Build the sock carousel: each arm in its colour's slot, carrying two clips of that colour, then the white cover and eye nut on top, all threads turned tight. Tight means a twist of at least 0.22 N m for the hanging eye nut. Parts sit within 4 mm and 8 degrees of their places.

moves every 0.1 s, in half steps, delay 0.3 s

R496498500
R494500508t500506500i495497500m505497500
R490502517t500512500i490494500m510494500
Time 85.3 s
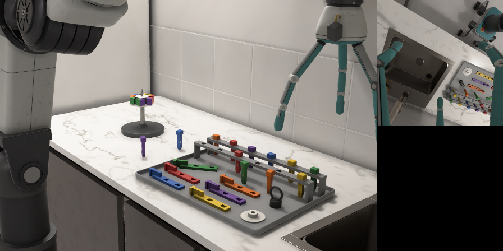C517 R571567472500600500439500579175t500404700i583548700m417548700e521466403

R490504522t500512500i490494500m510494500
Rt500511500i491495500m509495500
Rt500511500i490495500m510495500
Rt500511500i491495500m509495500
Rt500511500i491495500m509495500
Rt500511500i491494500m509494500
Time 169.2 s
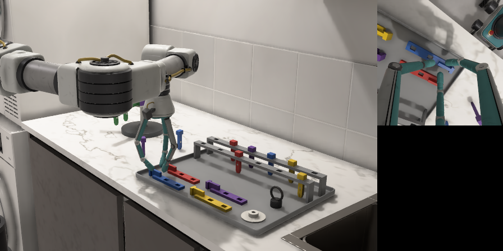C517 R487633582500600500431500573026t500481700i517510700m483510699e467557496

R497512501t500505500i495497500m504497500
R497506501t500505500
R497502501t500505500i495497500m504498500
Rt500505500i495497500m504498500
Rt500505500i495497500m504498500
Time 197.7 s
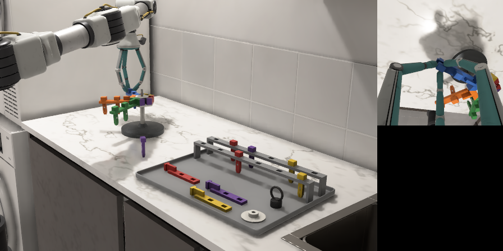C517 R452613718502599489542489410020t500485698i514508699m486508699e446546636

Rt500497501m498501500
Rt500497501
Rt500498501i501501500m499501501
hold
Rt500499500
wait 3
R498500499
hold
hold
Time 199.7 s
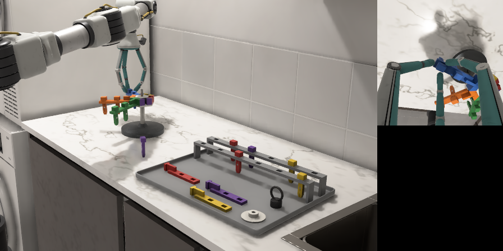C517 R452612718502599489542489410024t500481699i516509699m484509699e446545636

R545458397503512499500
R552460379503516499500
R555462371503516499500e596472375
R555470369502518501500e584476372
R555482369500518500500e574488374
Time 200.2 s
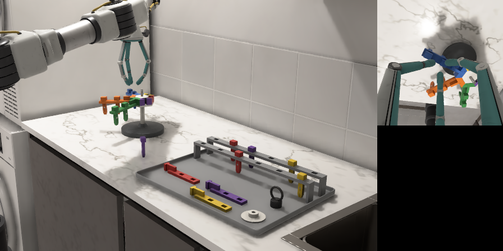C517 R458603705502599490538490408025t500481699i517510699m484510699e462539620

R555496369500518500500e567498370
R554510370500518500500
R555520371501518498500
R555524371503518499500
R555526371503518499500
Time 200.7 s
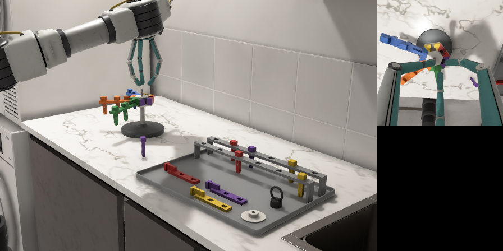C517 R471599679501600492526492404026t500481699i517510699m484510699e478536593

R554526370502516501500
R553528372500518500500
R555528373500518500500
R555526373501518498500
R555526371503518499500e495522369
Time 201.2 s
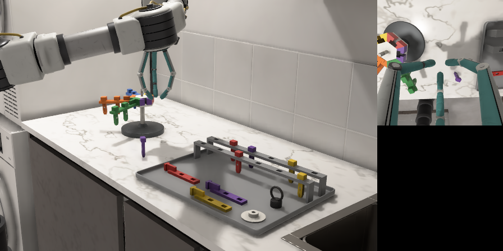C517 R483605652501600494514494401026t500481699i517510699m484510699e486540565

R554526370503516499500e487524370
R555526371503516499500e479520372
R555528371500518500500
R555528373500518500500
R555526373502518501500
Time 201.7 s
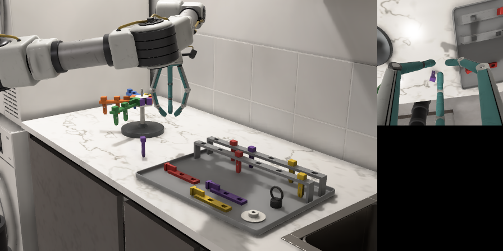C517 R495611626501600496502496400026t500481699i517510699m484510699e485545539

R554526370503518499500
R554526370503518499500
R554526370501518498500
R555528371501518498500
R555526373503518499500
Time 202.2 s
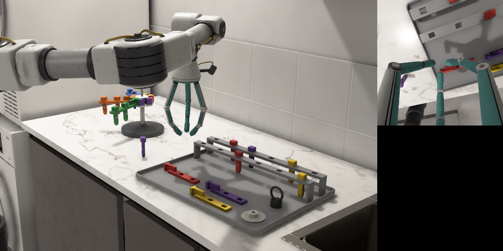C517 R507617600500600498489498401026t500481699i517510699m484510699e479550516

R555528373503516499500
R552528379502516501500
R542536398500512500500
R531544422500510500500
R518546453
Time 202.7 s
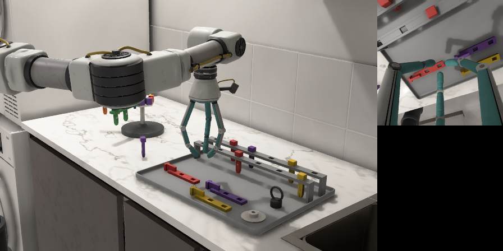C517 R520623574500600500477500403026t500481699i517510699m484510699e469555499

R510542474
R503528490
hold
hold
hold
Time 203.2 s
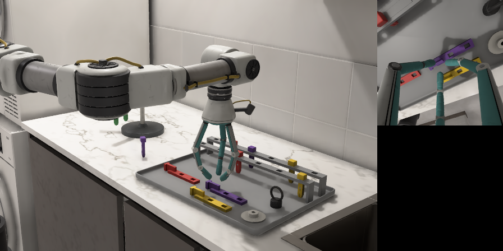C517 R526632561499600500472500404026t500481699i517510699m484510699e466558495

hold
hold
hold
R496494503
hold
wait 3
